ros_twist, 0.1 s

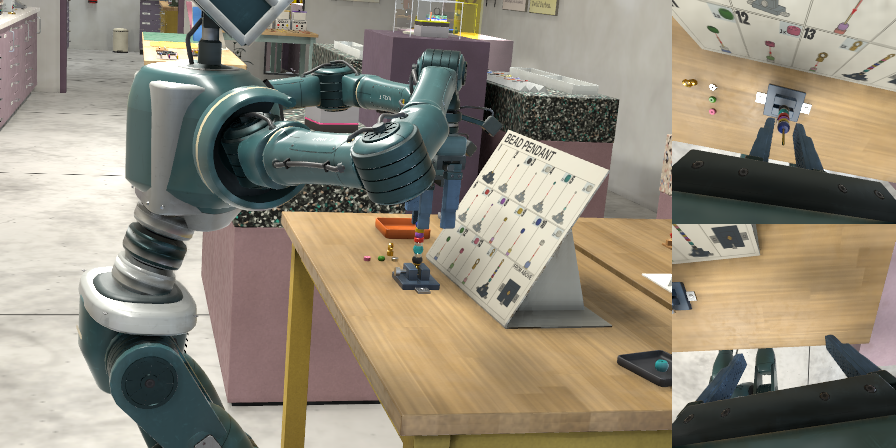R 297 -301 1054, 0 -1 -100, 0 -100 1, 110. L 423 -24 970, 0 0 -100, -17 -99 0, 27. Base. Camera -395 -1645 1383, 36 90 -23, 93 -36 6

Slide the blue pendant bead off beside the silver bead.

right_twist: {linear: {x: 0.000, y: 0.000, z: 0.000}, angular: {x: 0.00, y: 0.00, z: 0.00}}
right_gripper: {position: 0.110}
left_twist: {linear: {x: 0.000, y: 0.000, z: 0.000}, angular: {x: -0.03, y: 0.02, z: 0.00}}
left_gripper: {position: 0.013}
cmd_vel: {linear: {x: 0.000, y: 0.000}, angular: {z: 0.00}}
